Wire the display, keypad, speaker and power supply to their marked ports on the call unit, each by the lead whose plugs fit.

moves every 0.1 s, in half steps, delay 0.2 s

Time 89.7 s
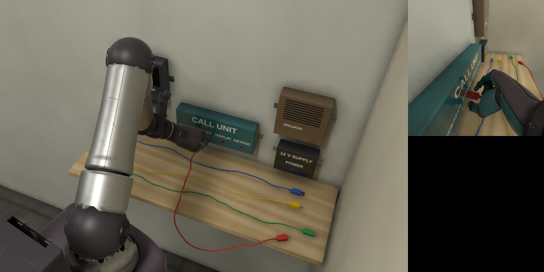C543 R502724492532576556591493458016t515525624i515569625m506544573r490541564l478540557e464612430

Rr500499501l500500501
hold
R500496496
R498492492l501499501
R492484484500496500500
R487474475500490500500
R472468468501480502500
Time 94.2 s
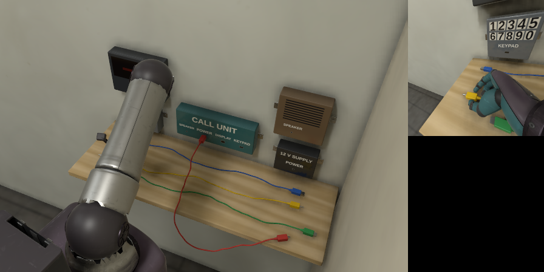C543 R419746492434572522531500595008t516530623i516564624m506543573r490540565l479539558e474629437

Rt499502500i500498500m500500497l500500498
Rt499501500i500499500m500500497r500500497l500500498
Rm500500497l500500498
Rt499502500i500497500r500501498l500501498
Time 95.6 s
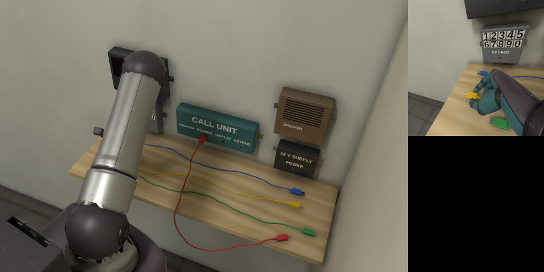C543 R422738492437572530543500590006t515532624i516561625m507545564r490542557l478542552e469621435

R605466476500572500500t501508498i501492498r500501499
R611470475500572500500t501509497i502490497m500500498l500500499
R611472475500572500500t501510497i502489497l500500499
R611472475500572500500t501511496i502489496r500500499
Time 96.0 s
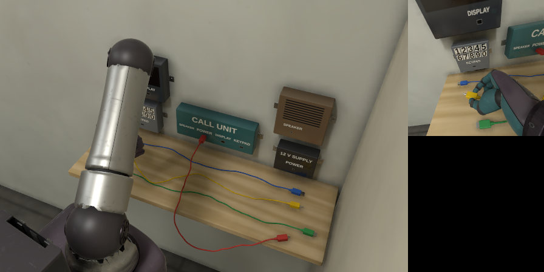C543 R437731489452571551573501568005t516533624i516561625m507545564r490543557l478542552e464612430

R610472476500572500500t501512497i502488496
R609472479500574500500
R608472482500574500500i501488496
R603476489498572501500
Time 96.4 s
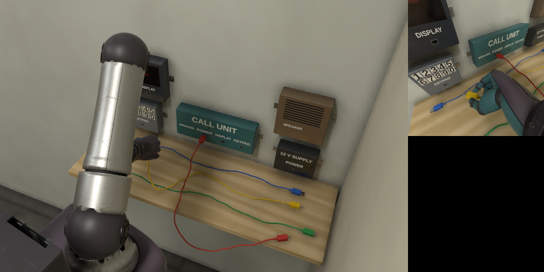C543 R456726486476571566595501533004t516533623i516560625m507545563r490543556l478542551e463607427

R593484501498568501500
R577492514498562501500
R559500526500554500500
R539506527500542500500t501510497i502490497
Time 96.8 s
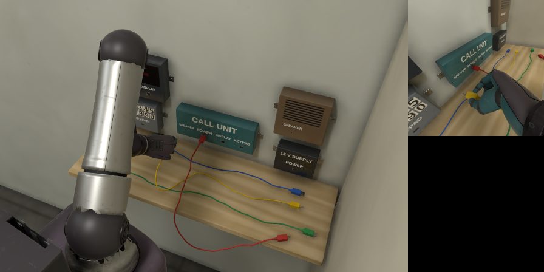C543 R475722485505571570600502492004t516533624i516560625m507545563r490543556l478542551e463605425

R522506525500530500500t501506498i501495498
R511506517500518500500t500504499i500496499m500500501
Rr500500501l501500501
R504502503500504500500i501495499m500500502
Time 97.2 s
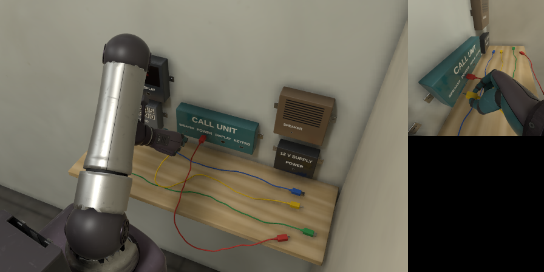C543 R484723489523572566594502465004t516533624i516561625m507545563r490543556l478542551e463609429

Ri501494499
R502498499
hold
Rt501506498r500499501l500499501
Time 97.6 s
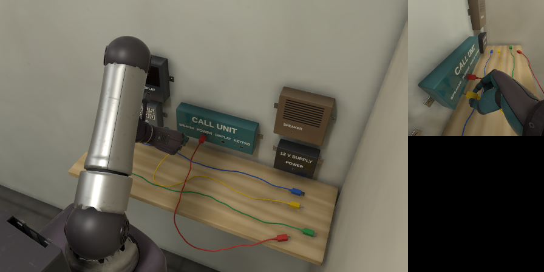C543 R484723491526572565592502461005t516533624i516561625m507545564r490543557l479542552e463611430

hold
hold
R502498504496500502500
R505498509493502504500
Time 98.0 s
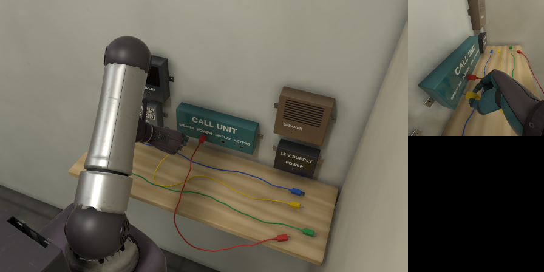C543 R484723491526572565592502461005t516533624i516561625m507545565r490542558l478541552e463611430

R506498511493502504500
R506498511
R504498507
R504498507
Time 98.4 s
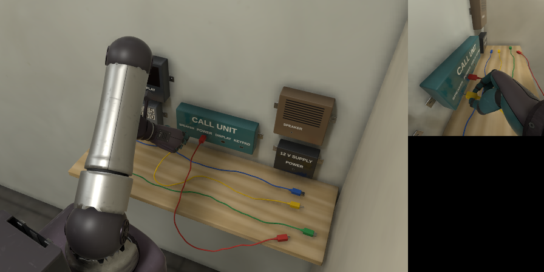C543 R485723492526574562592502460005t516533624i516561625m507545565r490542558l478541553e465611430

R506498506
R505498504
hold
hold
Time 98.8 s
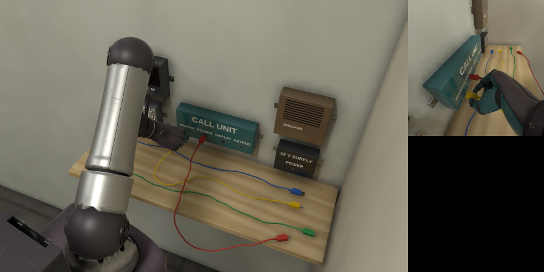C543 R485723494525575562592502460005t516533624i516561625m507545565r490542558l478541553e465611430

hold
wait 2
R501500502t500509498i502490497
R502502504501502502500t500512497i502487496m500500499r500501499l500501499
R504502507t501514496i502485495
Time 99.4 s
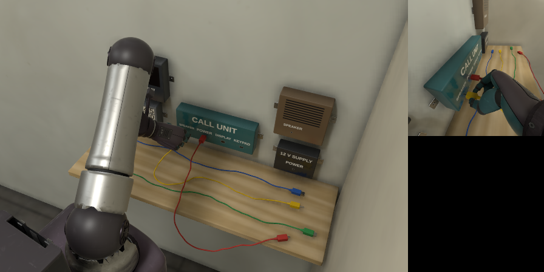C543 R486723494525575562592502460005t516533624i516561625m507545565r490542558l478541553e465611430

R505500509502504504500t502516494i503482493r500501498
R504500512t503519493i504479492m500500499
R505500513t503522492i504477490l500500499
R505500513501502502500t503524490i504474488
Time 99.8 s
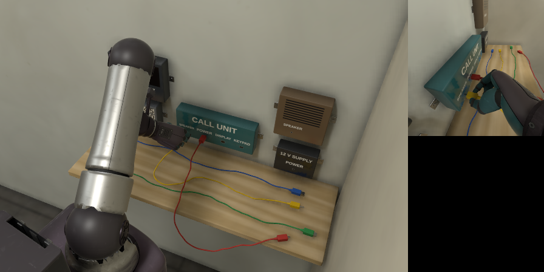C543 R486724495525575561591503459003t515534624i516561625m507545564r490543557l478541552e465612430

R506498515502502504500t504526489i504472486
R507498517t505526489
R507500517t506526489i505472487
R505502518t507526489i505473488
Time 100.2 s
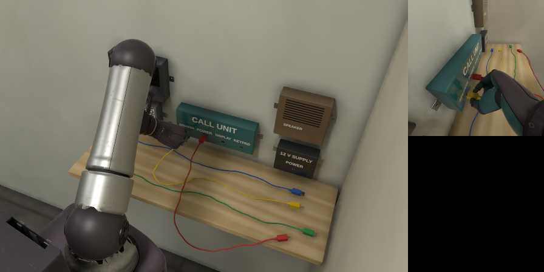C543 R486724496526575561590504457003t514535623i516560625m507545563r490543556l478541551e466613431

hold
R504502512
R507502512
R507500514
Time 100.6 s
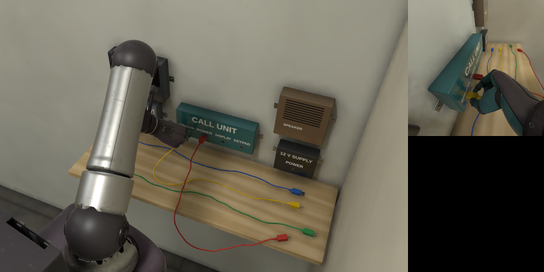C543 R487724497525575561590505457002t514535623i516560625m507545563r490543556l478541551e466613431

R507498514
R506498515t505526489
R504498516
hold
R504500516502500499500
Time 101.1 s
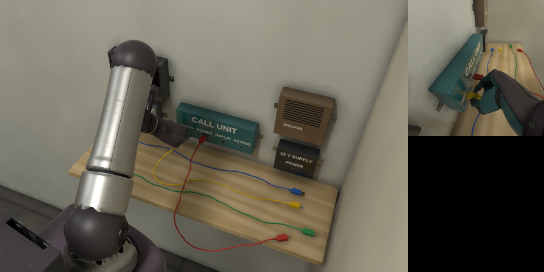C543 R487724498525575561590505457002t513535623i516561625m507545563r490543556l478541551e467613431

hold
hold
hold
R502500508502496499500
